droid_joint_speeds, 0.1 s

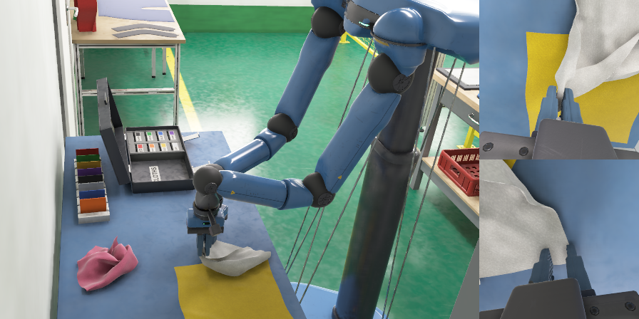R joints -35 24 63 0 -87 -20, 486 66 13, 0 0 -100, 81 -58 0, 22. L joints 3 18 90 0 -108 -98, 538 241 113, 0 0 -100, -100 8 0, 9. Torso joints 745. Base. Camera 792 1426 1102, -23 -83 -50, -97 23 8

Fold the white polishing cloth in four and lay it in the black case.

[0.00, -0.02, 0.05, 0.01, -0.02, 0.00, 0.82, 0.00, 0.00, 0.01, 0.00, 0.00, 0.00, 0.94, 0.000, 0.000, 0.000, 0.00]
